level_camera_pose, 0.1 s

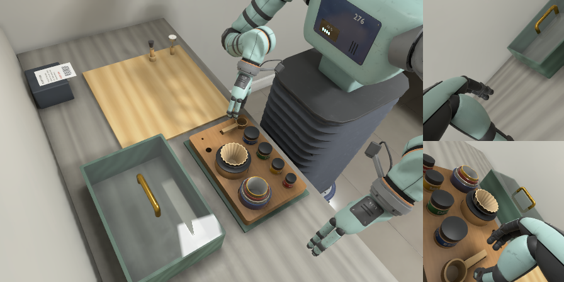R 131 656 626, 2 100 -2, -53 -1 -85, 39, tips 13 13 104, 20 65 105, 6 65 105. L 266 529 207, 0 100 0, 85 0 53, 81, tips 13 10 103, 18 -89 104, 3 -89 105. Base. Camera 1529, 6 79 61, 100 -8 0
R533664406502600498447499415039t500500500i500500500m500500500 L567632302500600500585500553081t500500500i500500500m500500500 B500500500

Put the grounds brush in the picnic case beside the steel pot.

R524663416502600499442500419036t500503500i499498500m500499500
